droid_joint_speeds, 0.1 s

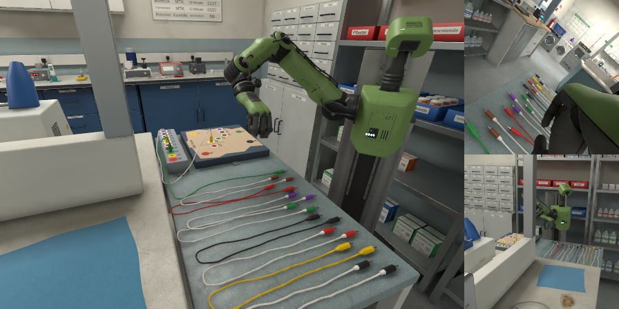R joints -17 135 89 54 97, 513 -329 139, 14 7 -99, 50 86 13, 6, tips 18 32 106, 18 62 108, 6 43 74, -10 40 66. Torso joints 467. Base. Camera 1121 -80 411, -78 -43 -45, -49 87 1

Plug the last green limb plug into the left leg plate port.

[-0.01, -0.02, -0.03, 0.02, -0.02, 0.93, 0.000, 0.000, 0.000, 0.000, 0.000, 0.000, 0.000, 0.000, 0.000, 0.000, 0.000, 0.000, 0.000, 0.001, 0.000, -0.01]
